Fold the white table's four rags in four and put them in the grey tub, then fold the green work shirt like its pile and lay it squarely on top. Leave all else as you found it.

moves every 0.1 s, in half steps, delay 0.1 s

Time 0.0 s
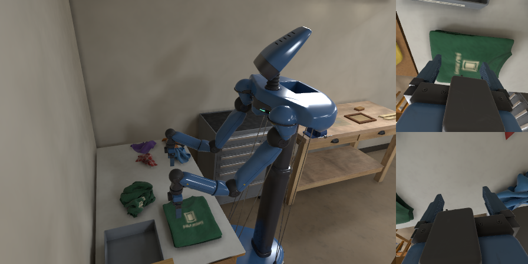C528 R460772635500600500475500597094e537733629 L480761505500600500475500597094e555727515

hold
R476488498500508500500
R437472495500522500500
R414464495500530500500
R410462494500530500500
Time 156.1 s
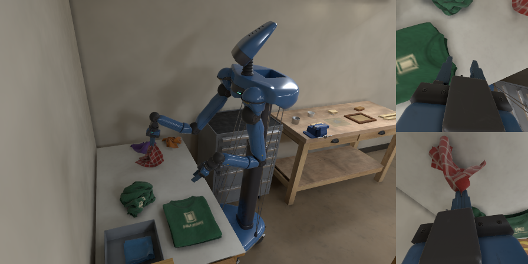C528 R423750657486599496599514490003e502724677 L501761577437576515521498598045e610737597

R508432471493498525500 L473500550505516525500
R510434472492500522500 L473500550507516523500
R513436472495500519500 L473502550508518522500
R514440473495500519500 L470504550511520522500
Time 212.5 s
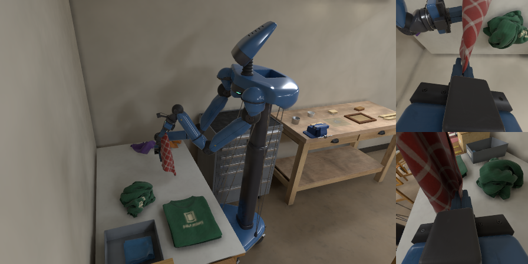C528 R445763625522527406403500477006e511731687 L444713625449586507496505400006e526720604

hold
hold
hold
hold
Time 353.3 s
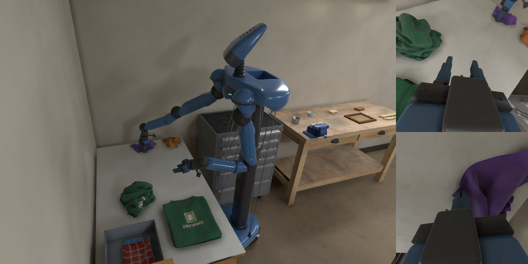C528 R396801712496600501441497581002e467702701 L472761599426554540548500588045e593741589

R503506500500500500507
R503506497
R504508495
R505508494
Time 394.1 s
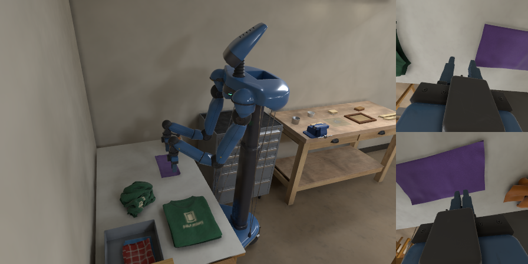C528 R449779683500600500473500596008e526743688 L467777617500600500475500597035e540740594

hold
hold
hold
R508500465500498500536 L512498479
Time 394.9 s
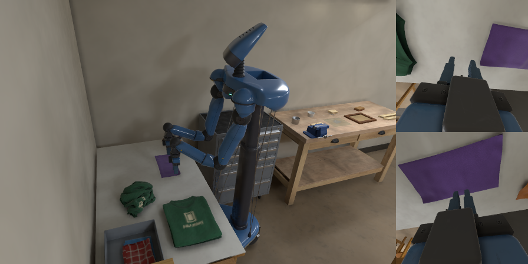C528 R452780670500600500473500596021e527743686 L470776610498600501475499597035e545741591

R514508426500496500500 L521494458
R511510429498496499500 L520494460499500504500
R511512426498496499500 L519494461499500507500
R510520421 L521494461
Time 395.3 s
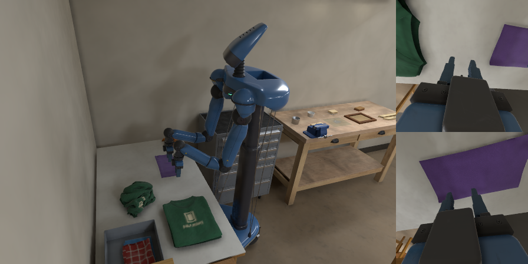C528 R455781653500600501470499595044e526743683 L475774600494600501475498597035e553743588

R510532418 L523494459
R507542434 L520496462
R505552455 L516496467
R503564477 L511496473499500502500
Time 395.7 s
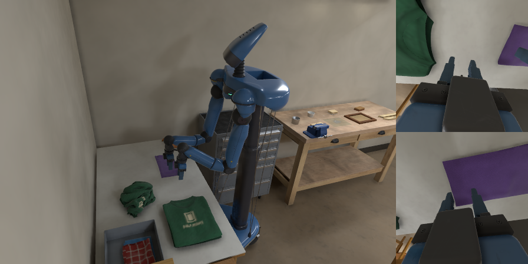C528 R457788636501600501469499595044e524742678 L480773591492600501475497597035e558744586

R502568494 L506500479
R502544501499500502500 L503500490
L500500497498500499500
L500500500
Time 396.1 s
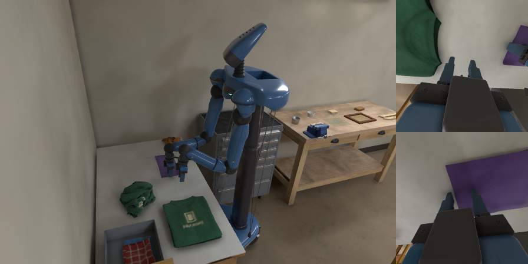C528 R458801634500600501469500595044e524742677 L481773587492600501476497597035e560744585

hold
R500500500500500500497
hold
hold
hold
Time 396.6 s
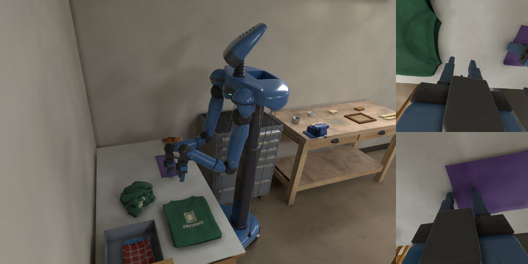C528 R458801634500600500469500595044e524742677 L481773587492600500476498597035e560744585

R500498500500500500497
hold
R500500500500500500497
hold
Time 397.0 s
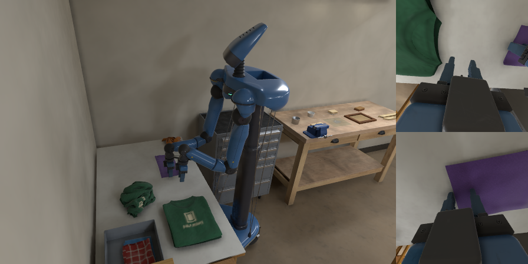C528 R458801633500600500469500595035e524742677 L481773587492600500476498597035e560744585

R500500500500500500497
hold
R500500500500500500497
R500502500
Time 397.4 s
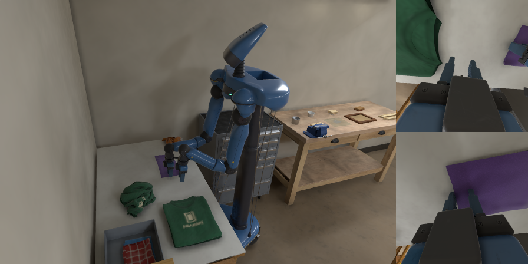C528 R458801633500600500469500595029e524742677 L481773587492600500476498597035e560744585

R500504500500500500497
R502506501
R502506501500500500497
hold
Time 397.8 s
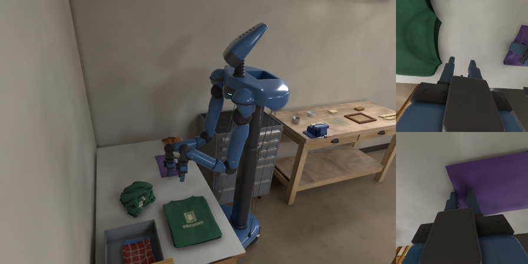C528 R458801634500600500469499595024e524742677 L481773587492600500476498597035e560744585

R502506501500500500497
hold
R502506501498500499497
hold
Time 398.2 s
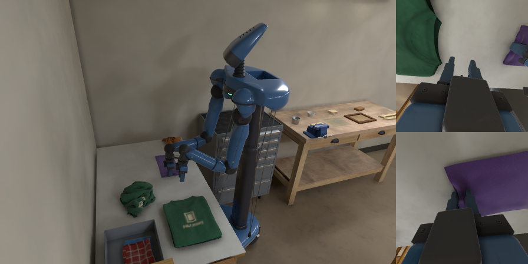C528 R458801634499600500469499595018e524742677 L481773587492600500476498597035e560744585

R501506498500500500497
hold
R501506498498500499497
R502506501
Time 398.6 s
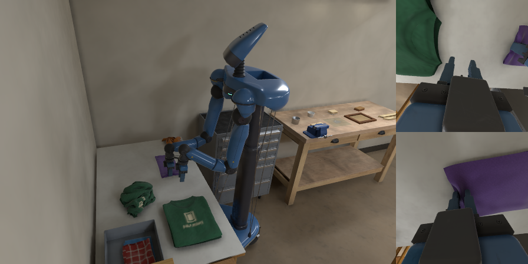C528 R457801634499600500469500595014e524742677 L481773587492600500476498597035e560744585

R502506501501500498497
hold
R503506500500498500497
hold
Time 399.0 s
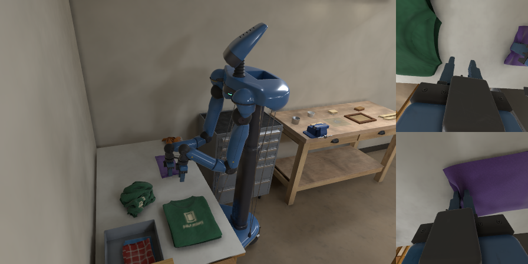C528 R457801634500600501469499595011e524742677 L481773587492600500476498597035e560744585

R502506501
R500506503
R501508506
R499506507
R498506509
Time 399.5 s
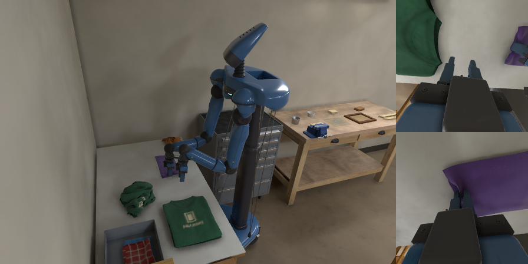C528 R457801634500600500468500595010e524742677 L482773587492600500475498597035e560744585

R498508509
R500506510
R498506512
R497506510
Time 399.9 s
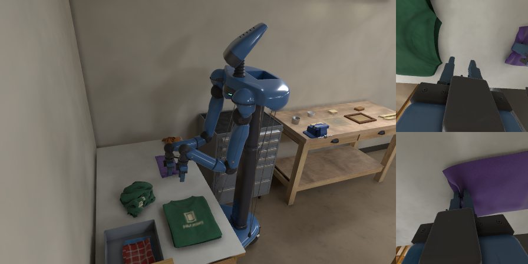C528 R457801635500600500468500595010e525742678 L482773587492600500476498597035e560744585

R498506509
R499506507
R501506506
hold
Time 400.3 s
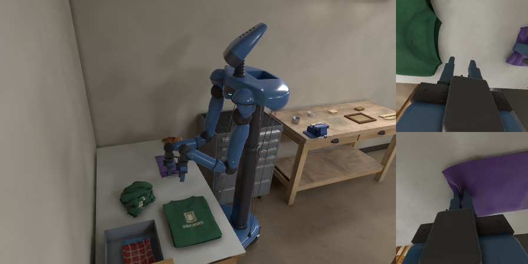C528 R456801636500600500468500595010e525742678 L481773587492600500476498597035e560744585

hold
R502508504500500500497
hold
hold
hold
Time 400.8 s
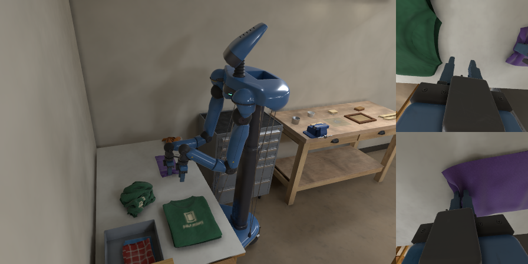C528 R456801637499600500469500595009e525742679 L482773587492600500476498597035e560744585

hold
R500508503501500498497
R500508503501500498504
R502506501500500500504
hold
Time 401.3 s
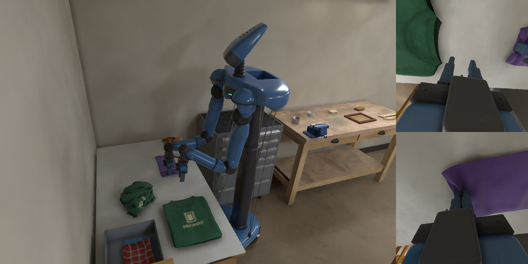C528 R456801637500600500469500595008e524742678 L482773587492600500476498597035e560744585

hold
hold
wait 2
R498486509
R499470517
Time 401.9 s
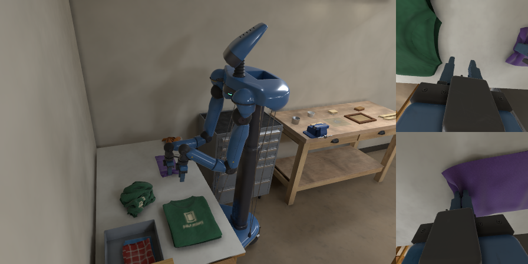C528 R456801637500600500469500595005e525742678 L481773587492600500476498597035e560744585

R498462519500500500504
R498462519
R500476510
R500492503501500498500
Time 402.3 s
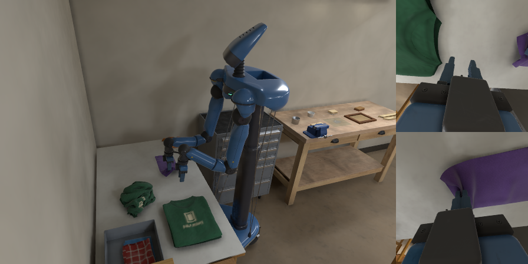C528 R456793641500600500469500595004e525742680 L481773587492600500476498597035e560744585

hold
hold
hold
hold
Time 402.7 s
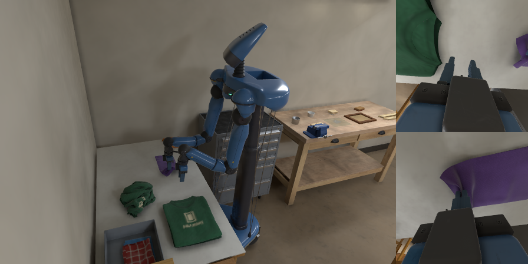C528 R456793641500600500469500595003e525742680 L481773587492600500476498597035e560744585

R500504490
R502510478
R502512476
R502514478497502500500
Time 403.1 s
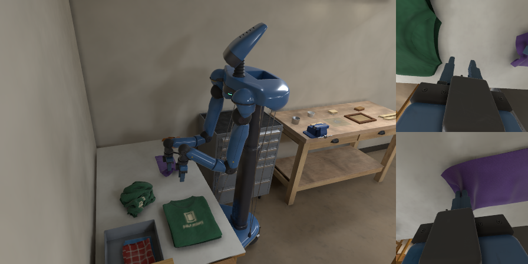C528 R456794638500600501469500595003e524742679 L481773587492600500476498597035e560744585

R502516481
R504516483
R504518485
R503520490
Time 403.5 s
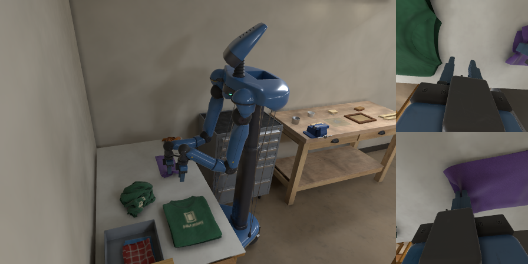C528 R456798634500600499469501595003e524742677 L481773587492600500476498597035e560744585

R502512494
hold
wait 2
R500500500500500500527
hold
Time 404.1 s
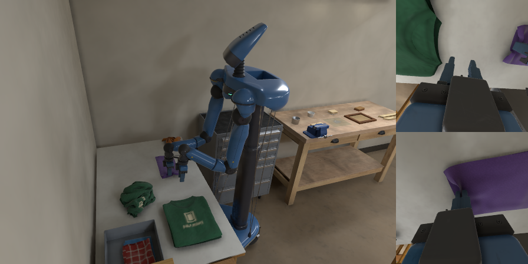C528 R457800633500600499469501595003e524742677 L481773587492600500476498597035e560744585

hold
hold
hold
hold
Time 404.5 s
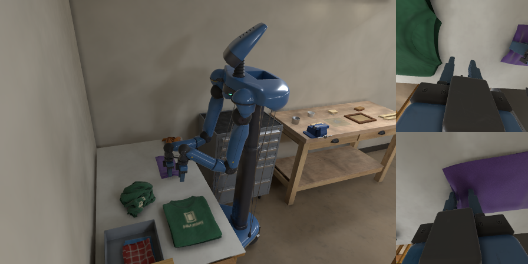C528 R457800633500600499469501595030e524742677 L481773587492600500476498597035e560744585

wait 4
R503482493502498501526
R505462484
R506456487
R504456495
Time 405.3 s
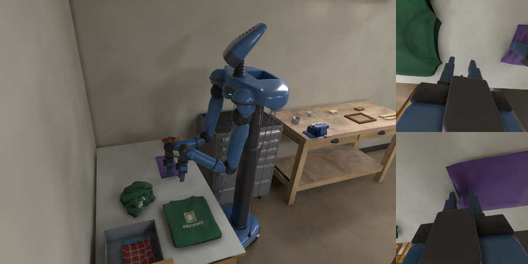C528 R457796631500600500468500595030e523742676 L481773587492600500476498597035e560744585

R506456502
R509456505
R510456510
R510460513
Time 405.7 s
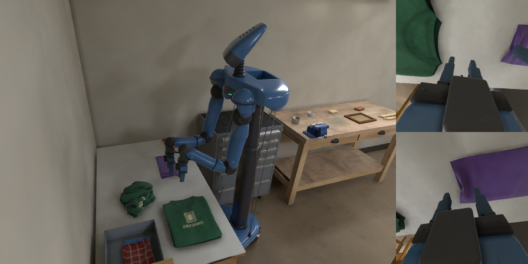C528 R459786631499600500469500595056e524742676 L481773587492600500476498597035e560744585

R507476511
hold
hold
hold
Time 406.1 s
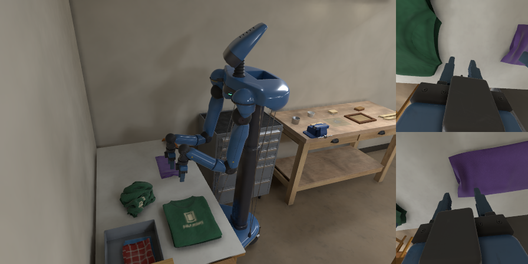C528 R460781633500600500468500595056e524742677 L481773587492600500476498597035e560744585

hold
hold
R489516504
R477534510
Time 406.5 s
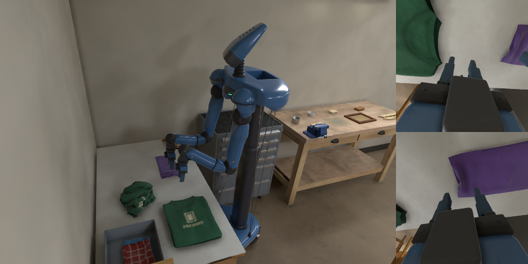C528 R460781633500600500468500595056e524742677 L481773587492600500476498597035e560744585

R476544511
R481544508500500500500
R489544504
R496544502
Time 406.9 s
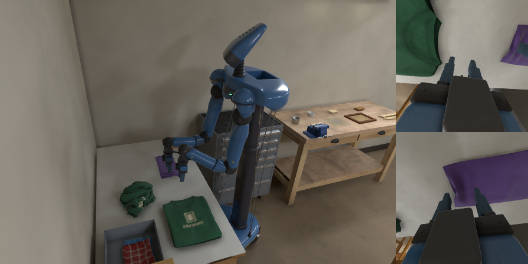C528 R455791635500600500469500595056e522741677 L481773587492600500476498597035e560744585

R500546500
R502544501500500500500
R502528501
R500508500
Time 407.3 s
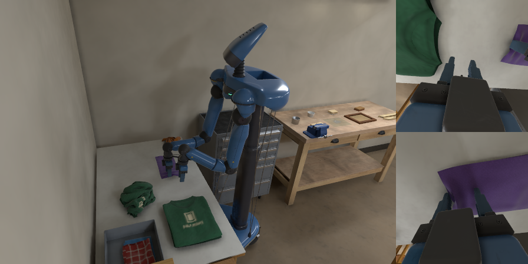C528 R455801635501600500469500595056e523741677 L481773587492600500476498597035e560744585

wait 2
R500500500500500500497
R500502500
R500504500
R500506500
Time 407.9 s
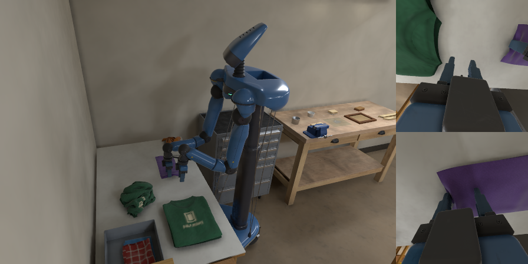C528 R455801635500600500469500595056e523741677 L481773587492600500476498597035e560744585

R500508500500500500497
hold
R501506498500500500497
hold
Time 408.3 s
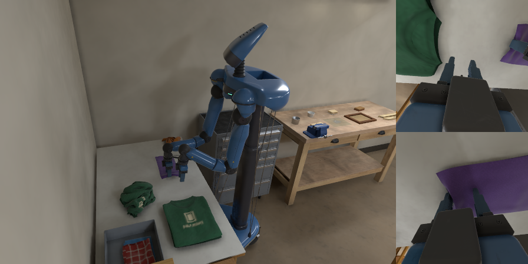C528 R455801635500600501469499595051e522741677 L482773587492600500476498597035e560744585

R502506501498500499497
hold
R502508501500500500497
hold
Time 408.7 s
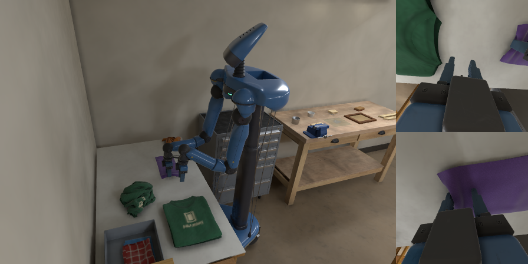C528 R455801635500600500469500595045e523742677 L481773587492600500476498597035e560744585

R502506501498500499497
hold
R500508500501500498497
hold
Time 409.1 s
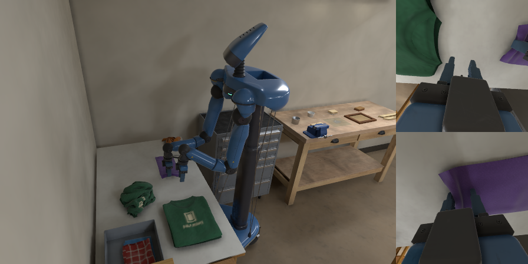C528 R455801635500600500469500595039e523742677 L481773587492600500476498597035e560744585

R503508500498500499497
R503506500
R502506501500500500497
R502508501
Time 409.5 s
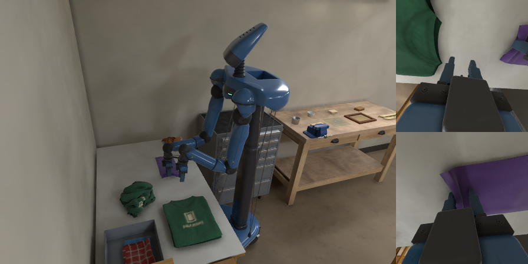C528 R455801635500600500469500595034e523741677 L481773587492600500476498597035e560744585

R503508500498500499497
hold
R500506500501500498497
hold
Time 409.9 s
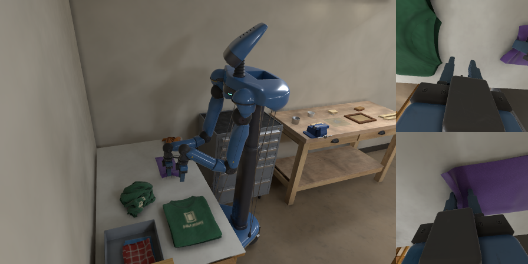C528 R455801635500600500469500595028e523741677 L482773587492600500476498597035e560744585

R503508500498500499497
hold
R502506501500500500497
hold
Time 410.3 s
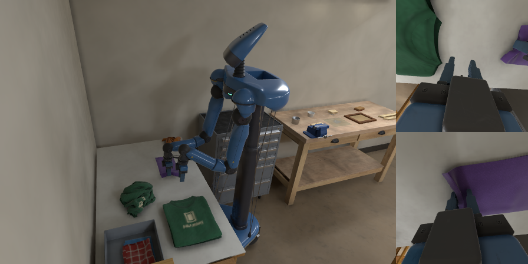C528 R455801635500600500469500595023e523741677 L481773587492600500476498597035e560744585

R503508500498500499497
hold
R502506501500500500497
hold
